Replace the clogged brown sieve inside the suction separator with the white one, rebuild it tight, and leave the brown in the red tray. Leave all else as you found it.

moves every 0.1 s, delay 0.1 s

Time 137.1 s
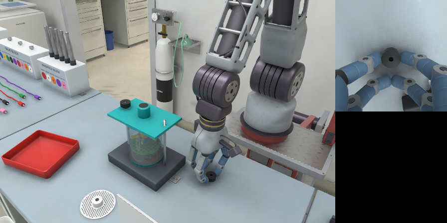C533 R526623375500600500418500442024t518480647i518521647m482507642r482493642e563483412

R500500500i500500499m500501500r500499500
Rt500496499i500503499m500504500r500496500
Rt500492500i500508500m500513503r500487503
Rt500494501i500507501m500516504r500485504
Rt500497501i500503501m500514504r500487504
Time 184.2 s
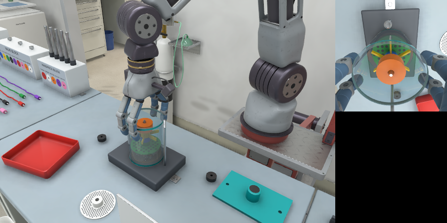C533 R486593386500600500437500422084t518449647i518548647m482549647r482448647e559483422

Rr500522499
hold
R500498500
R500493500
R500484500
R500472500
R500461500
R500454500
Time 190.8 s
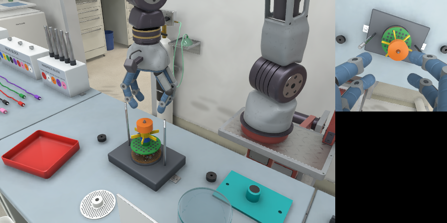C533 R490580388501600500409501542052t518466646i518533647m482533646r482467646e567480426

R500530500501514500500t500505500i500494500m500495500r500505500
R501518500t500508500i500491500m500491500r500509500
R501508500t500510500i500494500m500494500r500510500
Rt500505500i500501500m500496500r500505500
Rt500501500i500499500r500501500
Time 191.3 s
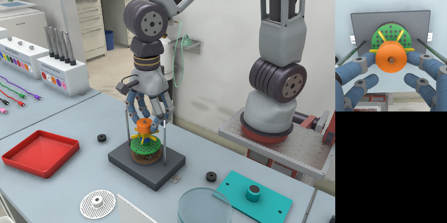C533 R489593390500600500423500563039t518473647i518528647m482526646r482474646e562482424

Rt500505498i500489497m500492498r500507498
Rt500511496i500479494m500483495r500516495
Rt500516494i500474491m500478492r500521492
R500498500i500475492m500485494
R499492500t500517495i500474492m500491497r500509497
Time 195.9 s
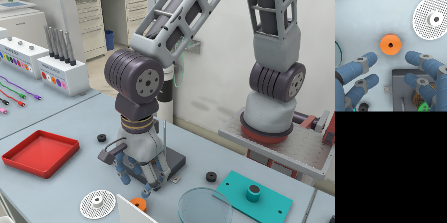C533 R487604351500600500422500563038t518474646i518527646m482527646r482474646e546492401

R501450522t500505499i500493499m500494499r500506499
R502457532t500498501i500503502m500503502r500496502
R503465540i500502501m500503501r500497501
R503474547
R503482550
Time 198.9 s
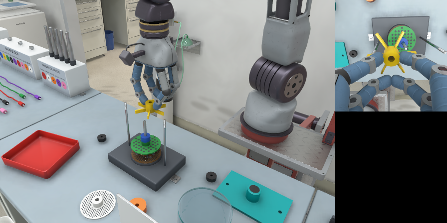C533 R496573381500600500422500563018t518484647i518518647m482506642r482494643e571479427

R533507455t500512495i500481493m500495498
R532517457
R527530464r500505498
R521541472
R513551483
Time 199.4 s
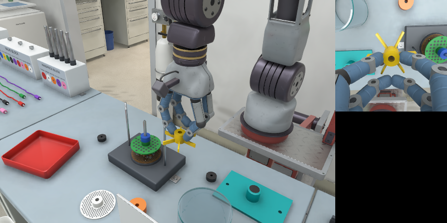C533 R511581360500600501422499563019t518484647i518518647m482506643r482494643e572480422

R507555492
R503557497
R501557499i500482493m500495498
R500551501
R500542501
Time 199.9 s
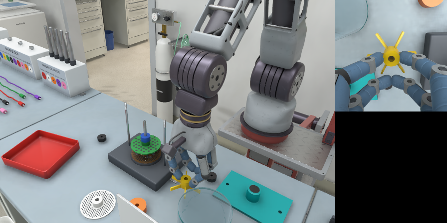C533 R514610357500600501422500563019t518484647i518518647m482506643r482494643e562484409

R501529500t500511495
R501518500t500509496i500486495m500496498r500504498
R500507500t500503499i500495499m500499500r500501500
Rt500500501i500501500m500501500r500499500
Rt500499500
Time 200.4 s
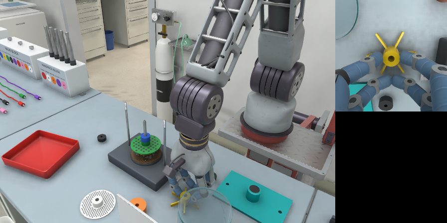C533 R514621357500600500422500563020t518483647i518519647m482507643r482493643e556488402

R500500500i500501500m500501500r500499500
Rt500499500m500501500r500499500
Rt500497500i500503500m500503500r500497500
Rt500493499i500507499m500510501r500489501
Rt500493499i500507499m500514502r500486502
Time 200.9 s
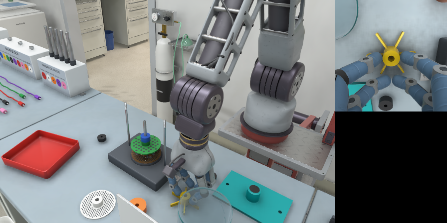C533 R514621357500600500422500563026t518480647i518521647m482509643r482491643e556488402

Rt500496500i500504500m500513503r500487503
Ri500501500m500509502r500491502
Ri500499500
hold
hold
R500493500m500502501r500499501
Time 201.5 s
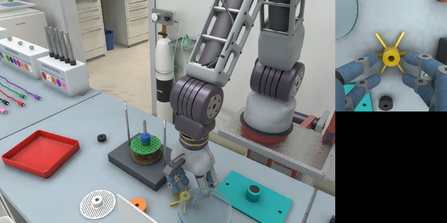C533 R514621357500600500422500563036t518474647i518526646m482524646r482476646e556488402

R500484500
R500469500r500499500
R499457500
R499447500
R499445500
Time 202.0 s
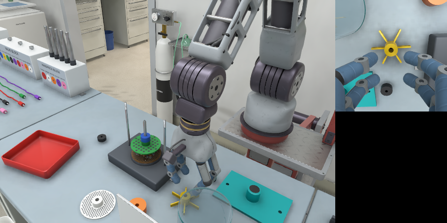C533 R514609357500600500422500563036t518474647i518526646m482526647r482474646e561484409

R498444503
R494445507
R487450516
R480458526
R473472536
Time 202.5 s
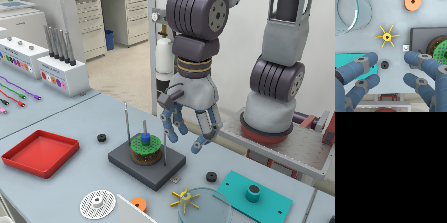C533 R511581360500600500422500563036t518474647i518526646m482526647r482474646e572480421

R469485541
R466498544
R467506544
R472519539
R478529530
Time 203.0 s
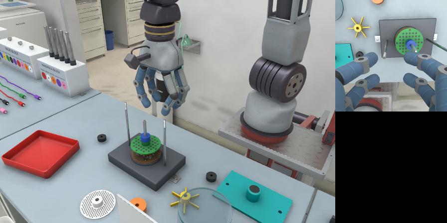C533 R496574381501600500422501563036t518474647i518526646m482526647r482474646e571480426

R487540517
R495546507
R499545502
R500540500t500502500i500499500m500497500r500501500
R501528500t500506500i500495500m500494500r500505500
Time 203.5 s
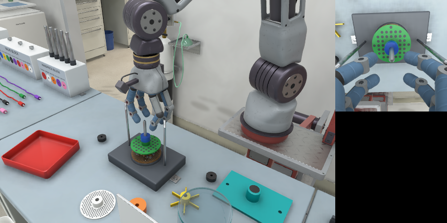C533 R489594390500600500422500563036t518474647i518526646m482526647r482474646e561482423

R501517500i500492500r500508500
R501507500t500505500i500494500m500494500r500510500
Rt500505500i500495500m500494500r500505500
R500500500t500503500i500499500m500497500r500501500
Rt500506498i500490497m500492497r500506498
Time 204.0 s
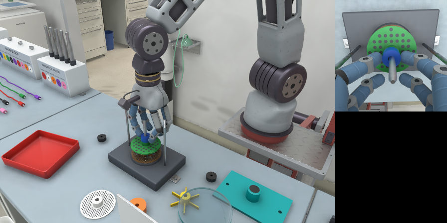C533 R489603390500600500422500563024t518481647i518521647m482519647r482483646e557483421

Rt500511495i500481493m500484493r500515494
Rt500516493i500476490m500479490r500521491
R500499500m500485493r500515493
R500493500t500517493i500475490m500489495r500512495
R500486500
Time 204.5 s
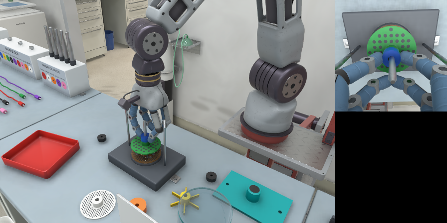C533 R489603390500600500422500563020t518483646i518519646m482505642r482494642e557483421

R500477500
R500470500
R500466500
R500468501t501515494i500477490m500490495r500510495
R501475505
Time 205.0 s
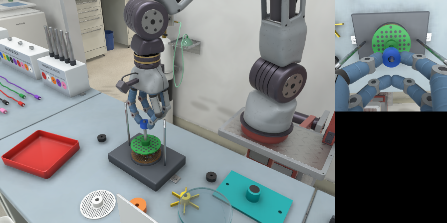C533 R489590390500600500422500563019t518483646i518518646m482506642r482494643e563481425

R502486511i500478491m500491496r500509495
R505503519t500515494r500509496
R507518527
R509529535r500508496
R509535539
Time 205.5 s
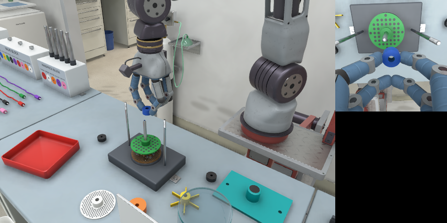C533 R491587398500600500422500563019t519483646i518518646m482506642r482494643e568480428

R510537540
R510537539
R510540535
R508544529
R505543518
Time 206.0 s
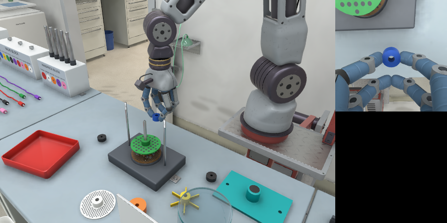C533 R496606418500600500422500563019t519483646i518518646m482506642r482494643e564480431

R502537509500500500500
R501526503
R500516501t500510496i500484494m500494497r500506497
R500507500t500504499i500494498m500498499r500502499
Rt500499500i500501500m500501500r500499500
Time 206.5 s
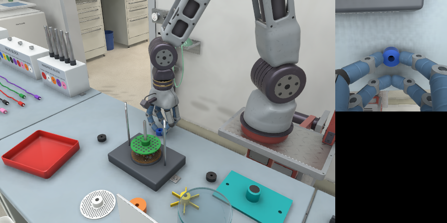C533 R497623423500600500423500563019t519483646i518518646m482506642r482494643e551484430

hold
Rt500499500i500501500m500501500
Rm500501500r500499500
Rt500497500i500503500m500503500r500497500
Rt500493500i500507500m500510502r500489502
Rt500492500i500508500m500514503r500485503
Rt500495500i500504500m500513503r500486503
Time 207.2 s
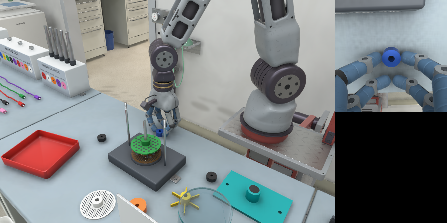C533 R497624423500600500423500563028t519478647i518523647m482511643r482489644e551484430

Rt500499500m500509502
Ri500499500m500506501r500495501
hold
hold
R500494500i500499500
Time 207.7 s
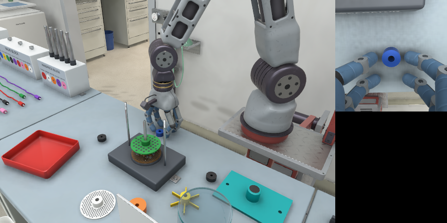C533 R497624423500600500423500563037t519474647i518526647m482525646r482475647e551484430

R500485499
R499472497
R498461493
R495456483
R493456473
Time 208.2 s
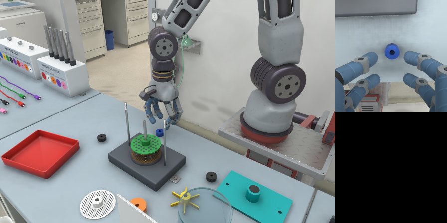C533 R497613421500600500422500563036t519474647i518526647m482526646r482475647e560481431

R491460465
R491463462
R490466459
R490467460
R490472465
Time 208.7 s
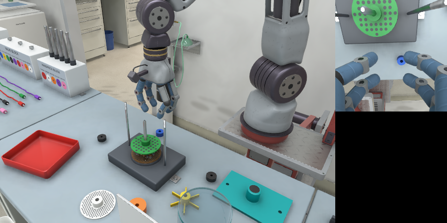C533 R493592404500600500422500563036t519474647i518526647m482526646r482475647e569480429

R492480471500500500500
R495497480
R497514488
R499530495
R500539498
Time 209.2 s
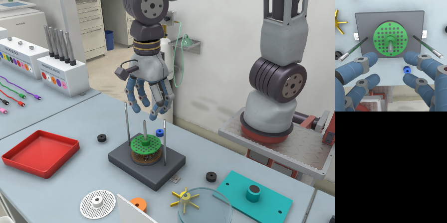C533 R489586390500600500422500563036t519474647i518526647m482526646r482475647e565481425

R501541500
R500537500t500502500i500498500m500499500r500502500
R500526501t500505500i500495500m500495500r500505500
R500516500t500508500i500492500m500492500r500509500
R500506500t500505500i500495500m500490500r500505500
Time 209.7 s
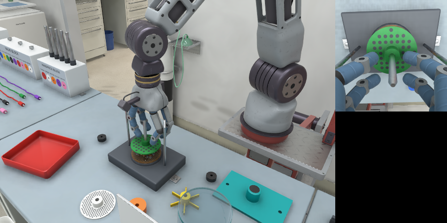C533 R489605390500600500422500563032t519476647i518524647m482524646r482476647e556483421

Rt500505500i500495500m500496500r500505500
Rt500504500i500499500m500496500r500504500
Rt500506498i500490497m500493497r500509497
Rt500512495i500481492m500484493r500517493
R500501500t500516492i500474488m500479490r500522489
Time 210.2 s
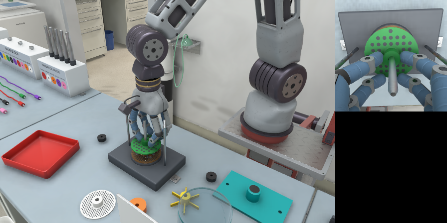C533 R489606390500600500422500563021t519483647i518520647m482515646r482485646e555484421

R500499500m500485493r500516492
R500494500t500517493i500474489m500487494r500513494
R500486500t500514495i500477491m500491496r500510496
R500477500t500509497i500484495m500498500r500503499
R500470500t500507498i500487496m500500501r500501500
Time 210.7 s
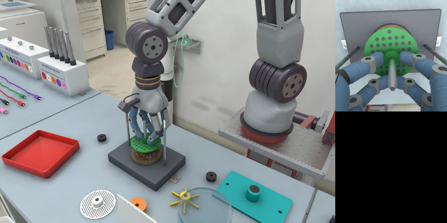C533 R489604390500600500422500563018t519484646i518518646m482506642r482495642e556483421

R500467500r500501500
R500465500t500508497
R500464501t500509497i500485495m500497499r500503499
R498463502t500510496m500496498r500504498
R494461509t500511496i500484494m500495498r500505498
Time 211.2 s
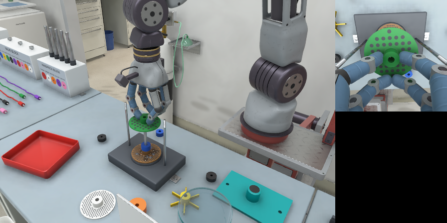C533 R489586390500600500422500563019t519483647i518518647m482507644r482494643e565481425

R488461518t500512495i500483493m500494497r500506497
R481470529t500508497i500489496m500501500r500500499
R475485538t500506498i500491498m500502501r500498501
R472499544i500492498m500503501r500497501
R472509545i500489496m500500501r500500501
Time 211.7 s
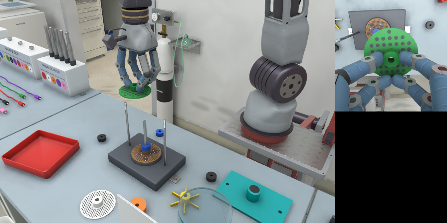C533 R482570401500600500422500563019t519483647i518518647m482508643r482493643e567480429

R474521541i500490497m500501500r500499500
R477530537t500507497i500488496m500498499r500502499
R482540529t500509497i500487496m500497499r500503499
R487547521i500486495m500496498r500504498
R493552512t500511496i500483494m500494498r500506498
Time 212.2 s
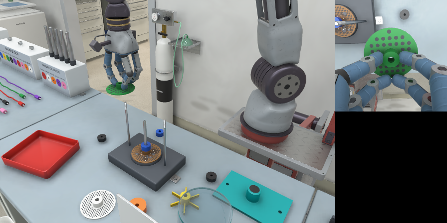C533 R469582422500600500422500563019t519483647i518518647m482508644r482493643e555483432

R497553506t500512495i500482493m500493497r500506497
R499554501m500494497
R500553500t500511496i500484494m500495498r500505498
R501547500m500496498r500504498
R501539500
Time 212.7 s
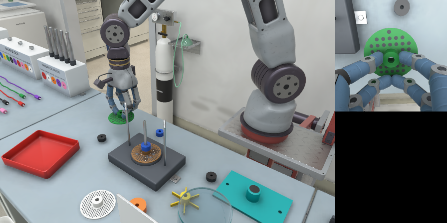C533 R467610425500600500422500563018t519484647i518518647m482506643r482494643e540489431

R501527499i500485494
R500516499t500507498i500490497m500499500r500501500
R500506500t500502499i500497499
Rt500500499i500501500m500501500r500499500
Rt500499500
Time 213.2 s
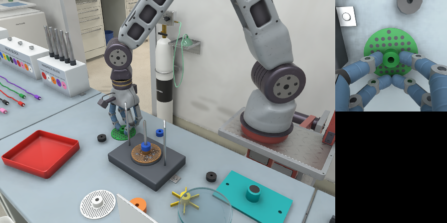C533 R467623425500600500422500563019t519483647i518518647m482507644r482494644e532493430

hold
Rt500499500i500501500m500501500r500499500
Rt500497500i500503500m500503500r500497500
Rt500493499i500507499m500510501r500489501
Rm500514502r500485502
Rt500496500i500504500m500513503r500487503
Ri500501500r500491502
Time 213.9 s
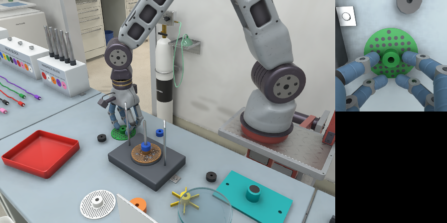C533 R467623425500600500422500563033t519476646i518525646m482516644r482484644e532493431

Rm500505501
hold
hold
R500493500m500501500r500498500
R500484500
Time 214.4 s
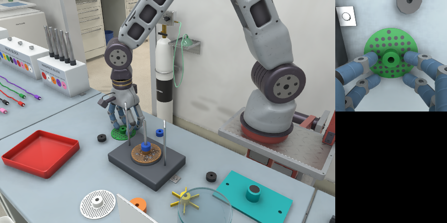C533 R467623425500600500422500563036t519474647i518526646m482525646r482475646e532493430

R500468500
R500456500
R501446497
R504445492
R509446484
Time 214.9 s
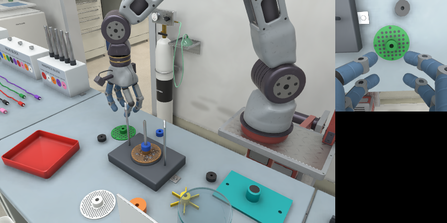C533 R467602424499600500422499563036t519474647i518526646m482526646r482474646e543487431

R515452477
R521460467
R525468460
R527477455
R529486454
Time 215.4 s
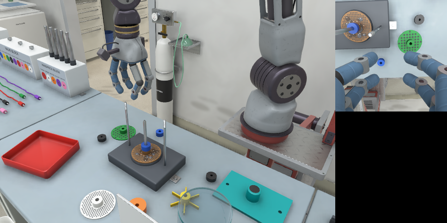C533 R478580408499600500422499563036t519474647i518526646m482526646r482474646e560481429

R527497458
R523508465
R514525476
R508539487
R503547495
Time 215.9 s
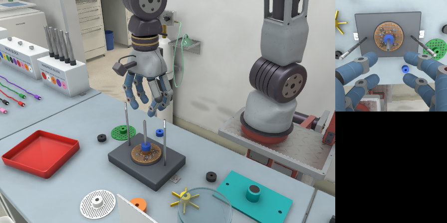C533 R489585391500600501422499563036t519474647i518526646m482526646r482474646e566480426

R502547499
R500544500
R500540501t500502500i500499500m500499500r500501500
R501529500t500505500i500495500m500495500r500505500
R500517500t500508500i500492500m500492500r500508500
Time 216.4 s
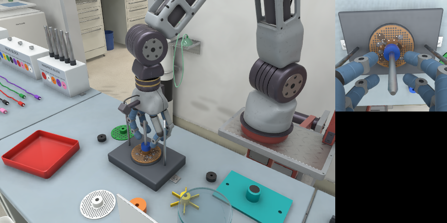C533 R489608390500600500422500563034t519475647i518525646m482525646r482474646e555484421

R500508500t500505500i500490500m500495500r500510500
Rt500505500i500495500m500495500r500504500
Rt499500500i500501500m500495500r500504500
Rt500506498i500491497m500493498r500506498
Rt500512495i500482493m500486494r500515494
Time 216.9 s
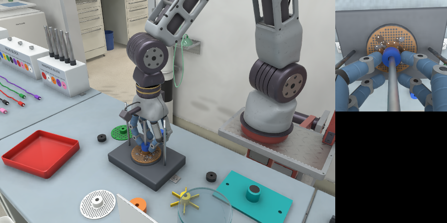C533 R489610390500600500422500563024t518481647i518521647m482516646r482483646e552485419

Rt500517493i500475489m500481490r500520490
R500499500m500485493r500515493
R500493500t500516494i500475490r500510496
R500485500m500490496
R500476500
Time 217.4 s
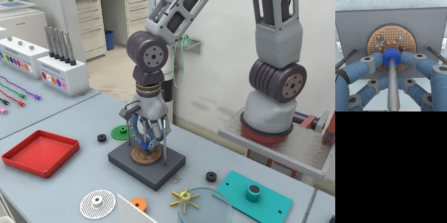C533 R489609390500600500422500563020t518483646i518519646m482506642r482495642e553485420

R500469500
R500466500
R500465500
R500466500i500477491m500491496r500509496
R500466500
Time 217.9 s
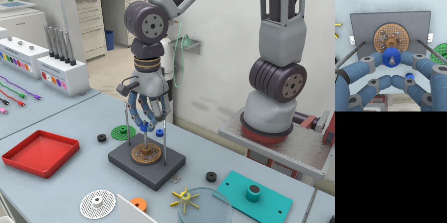C533 R489592390500600500422500563019t518483646i518518646m482506642r482495642e561482424

R502469502
R506476505
R511494509t500515494i499478491m500492496r500508496
R516512513t500514494i499478491r500507496
R520529517i499478491
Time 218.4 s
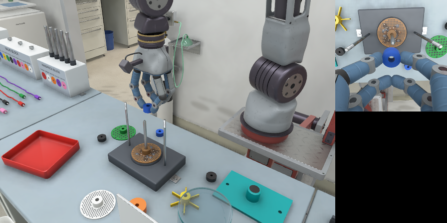C533 R493582393500600500422500563020t518483646i518519646m482506642r482495642e570480428

R523539519i499478491
R525545521
R526546521t501515494i499477491m500491496r500509496
R525546520
R523545519
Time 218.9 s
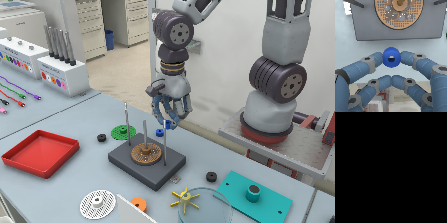C533 R505604403500600500422500563020t518483646i518519646m482506642r482494642e571479429

R517542514
R510538507
R504528503
R501517501t500511496i499483494m500494498r500506498
R500507500t500504499i500494498m500498499r500502499
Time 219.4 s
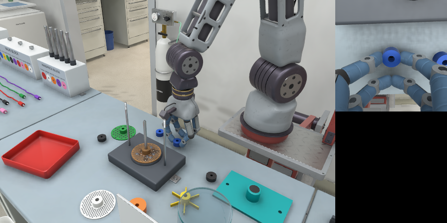C533 R511623408500600500423500563020t519483646i518519647m482506642r482494642e561482426

Rt500499500i500501500m500500499r500500499
Rm500501500r500499500
hold
Rt500500499i500500499m500501500r500499500
Rt500497500i500502500m500503500r500497500
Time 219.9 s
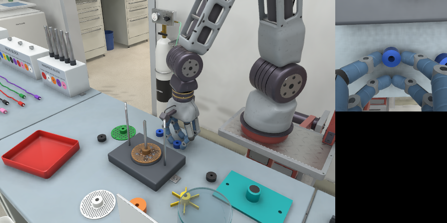C533 R511624408500600500423500563024t519481647i518521647m482508643r482493643e559482425

Rt500493500i500506500m500511502r500489502
Rt500492500i500507500m500514503r500485503
Rt500496500i500504500m500513503r500486503
Ri500501500m500509502r500491502
Rr500495501
